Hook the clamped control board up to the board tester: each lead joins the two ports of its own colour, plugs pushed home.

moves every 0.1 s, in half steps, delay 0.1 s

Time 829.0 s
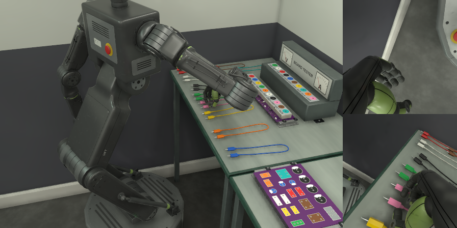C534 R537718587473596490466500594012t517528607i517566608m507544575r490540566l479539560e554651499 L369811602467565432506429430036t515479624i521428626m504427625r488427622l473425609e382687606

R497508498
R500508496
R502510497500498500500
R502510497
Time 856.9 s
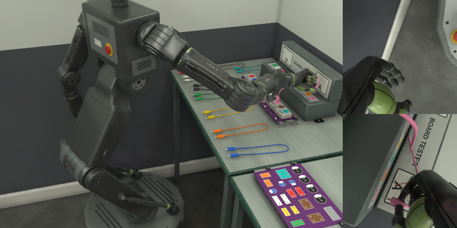C534 R650688571591532473530496595001t517535606i519556608m507545563r490543556l478542551e554654503 L369811602467565432506429430036t515479624i521428626m504427625r488427622l473425609e382687606

R500510504502500497500
R498510503
R499508502
R499508502
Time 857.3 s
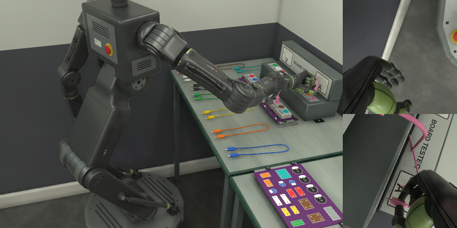C534 R650690572591531473530494595001t517535606i519556608m507545562r490543556l478542551e553656504 L369811602467565432506429430036t515479624i521428626m504427625r488427622l473425609e382687606

R499506502
R499504502
R499504502
R499504502
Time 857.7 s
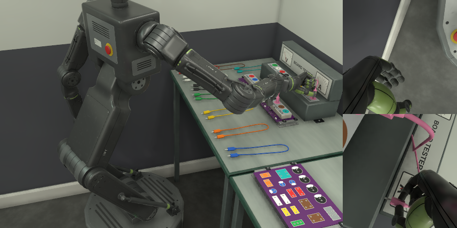C534 R650692572591531473530494595001t517535606i519556608m507545562r490543556l478542551e553657504 L369811602467565432506429430036t515479624i521428626m504427625r488427622l473425609e382687606

R501504503
R501504503
R499504502t502510495
R500504500t503512494i502489494
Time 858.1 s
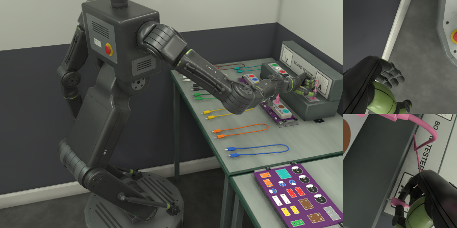C534 R650693572591531473530494595001t516535606i519556608m507545562r490543556l478542551e553658505 L369811602467565432506429430036t515479624i521428626m504427625r488427622l473425609e382687606

Rt503514493i503487493
Rt503516491i503485491
Rt503517490i503484490
R499504502502500501500t504520488i504482488
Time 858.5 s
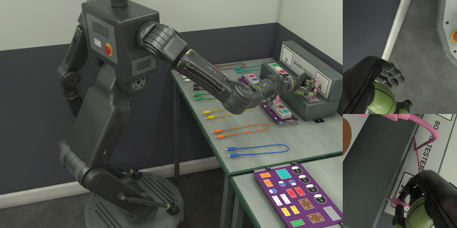C534 R650693572591531473530494595000t516535606i519556608m507545562r490543556l478542551e553658505 L369811602467565432506429430036t515479624i521428626m504427625r488427622l473425609e382687606

R499508502503500502500t505524484i505478483
R498514499508500503500t505524483i505477483
R497518498508500503500t505525483
R497522498506500502500
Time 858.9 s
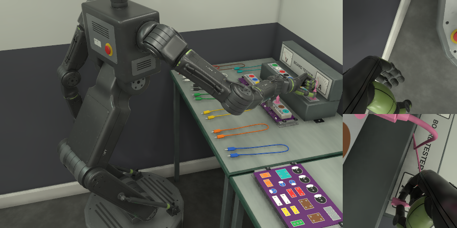C534 R650693572591533475530490595000t516536605i519556607m507545562r490543556l478542551e552659505 L369811602467565432506429430036t515479624i521428626m504427625r488427622l473425609e382687606

R497522498
R495528497502500501500
R494532494502500501500
R495534492
